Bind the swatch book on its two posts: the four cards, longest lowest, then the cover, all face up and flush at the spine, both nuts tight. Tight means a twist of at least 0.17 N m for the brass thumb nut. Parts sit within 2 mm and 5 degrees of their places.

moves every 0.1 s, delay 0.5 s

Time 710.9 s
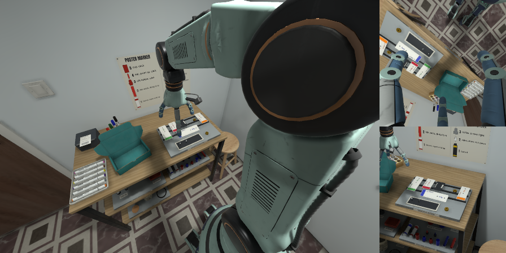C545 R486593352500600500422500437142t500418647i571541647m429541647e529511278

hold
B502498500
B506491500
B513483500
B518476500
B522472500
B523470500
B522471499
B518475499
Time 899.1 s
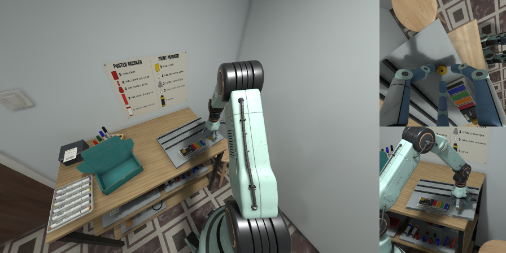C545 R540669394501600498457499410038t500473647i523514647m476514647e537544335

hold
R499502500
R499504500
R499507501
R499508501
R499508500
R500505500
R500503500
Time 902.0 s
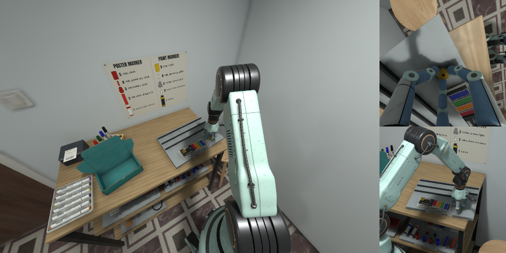C545 R539674394501600498457499410020t500484647i516510647m484509646e537546337

R499489499
R495485496500498500500
R489483492500496500500
R480483486500492500500
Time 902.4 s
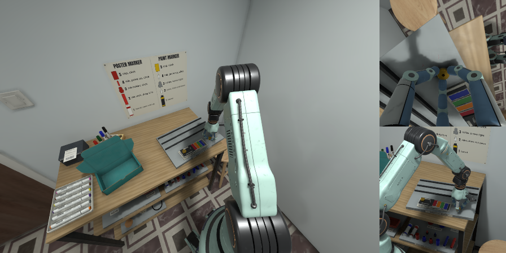C545 R539673394501600498457499410020t500484647i516510647m484509646e537546337

R472485480500489500500
R463490474500486500500
R457494469500483500500
R456497468499482501500
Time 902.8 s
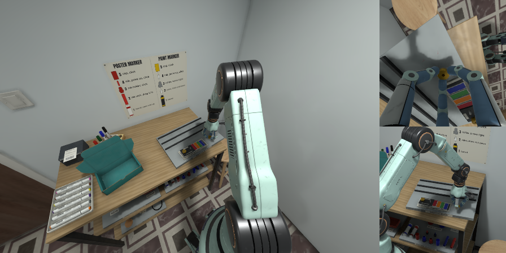C545 R538668393501600499459499409020t500484647i516510647m484509646e536543334

R460500472499484501500
R468502477499487500500t500508496i491493495m509495496
R476503482499490500500t500507497i492494496m508496497
R485504489500494501500
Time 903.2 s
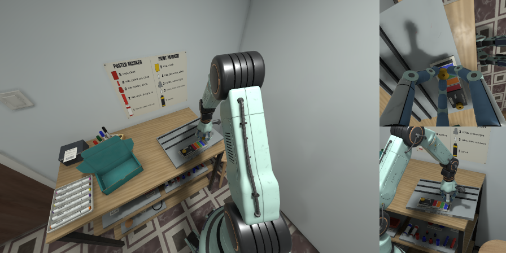C545 R524663384502600499476500403020t500484647i516510647m484509646e531536326

R492504495500497501500
R497503499i492495496
R499502500
R500501500
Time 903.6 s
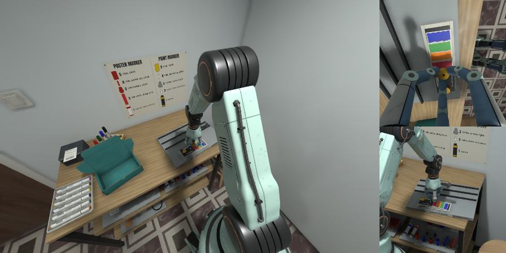C545 R509663372502600499498499400020t500484646i516509647m484509646e523533320

hold
hold
hold
hold
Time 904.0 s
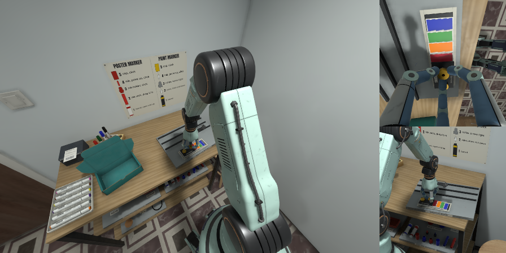C545 R505664370501600499502499400020t500484646i516509647m484509646e521533319

R500500500500499500500
R500501500500498500500
R500502500500496500500
R500503500500496500500
R500503500500497500500
R500503500
R500503500
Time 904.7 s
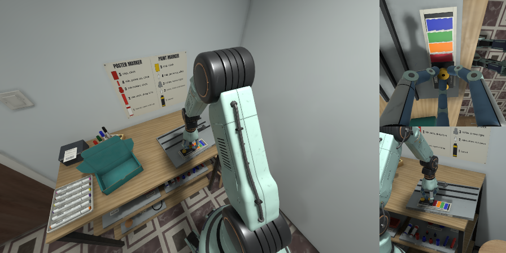C545 R505664370501600499503499400020t500484646i516509647m484509646e521533319

R500503500
R500503500i491494496m509494496
Ri492495496m508495496
hold
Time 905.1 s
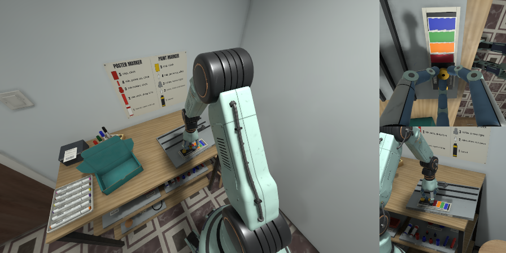C545 R505666370501600499508499400020t500484646i516509647m484509646e521534320

hold
R501501500500523500500
R501501500500547500500
R501500499500555500500
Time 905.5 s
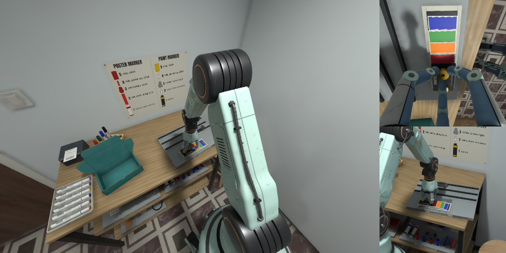C545 R505667370501600499508499400020t500484646i516509646m483509647e521534320

R501500499500556500500t500508497i491494496m510494495
R500501499500556500500i490494495
R500501499500555499500t500509496i489494495m511493494
R500500498500556499500
R500500498500556500500
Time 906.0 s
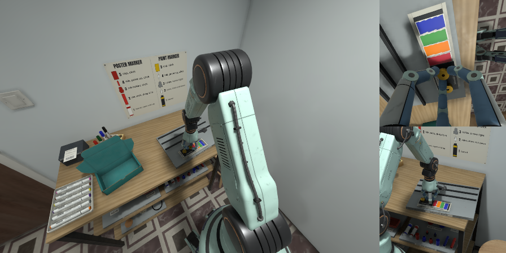C545 R505667370501600499474499403020t500484646i516509646m483509646e521534321

R499500498501556500500
R499500499500556500500
R499501499500555500500
R500501499500557500500
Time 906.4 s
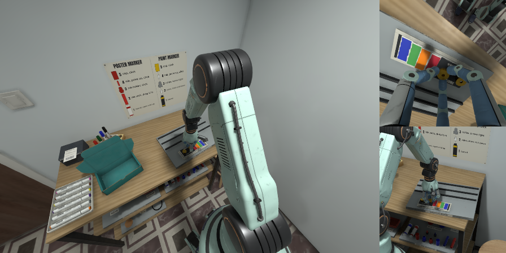C545 R505667370501600499411500454020t500484647i516509646m484509646e521534320

R499500500500557500500
R499500500500556500500
R499500500500555499500
R499500500500555499500
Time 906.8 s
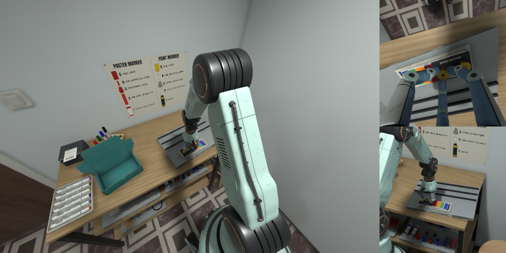C545 R505667369500600499406501535019t500484647i515509646m484509646e520534320

R499501501501556500500
R499500501501556500500
R499500501500556500500
R500501501500556500500
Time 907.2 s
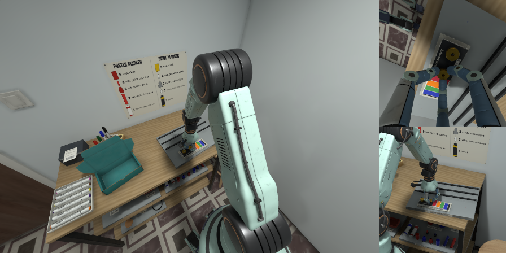C545 R505667369500600499464501593019t500484646i516509646m484509646e520534320

R500500501501556500500
R500500501501556500500
R500501501500557500500
R501501501500556500500
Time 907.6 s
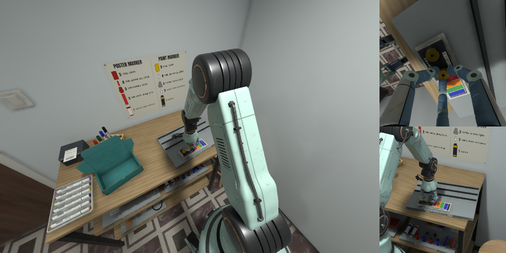C545 R505667369501600499545500589019t500484646i516509646m484509646e520534320

R501500501500555499500
R501500501500557499500
R501501501500556500500
R501500501500552500500
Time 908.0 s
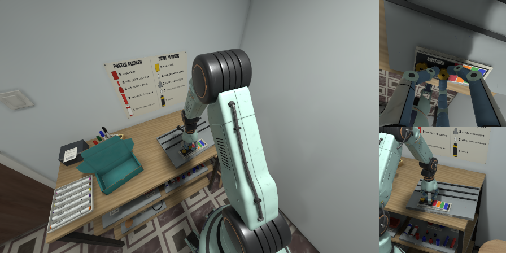C545 R505667369500600499596500527019t500484646i516509646m484509646e520534320

R501500500500533500500
hold
Rt500508497i490495496m509494496
R500500500500500500500t500506498i492496497m507495497
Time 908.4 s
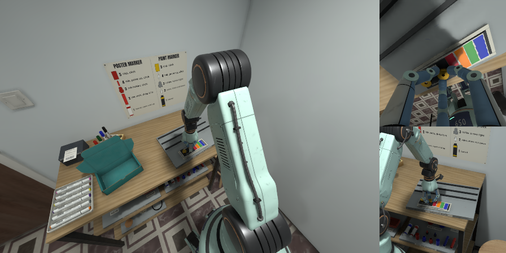C545 R505667370501600499584499446019t500484646i516509646m484509646e520534321

Rt500506497
Rt500505498i494497497m505496497
R500501500500499500500t500502499i498499499m502499499
R500501500500497500500t500499500i501500500m499500500
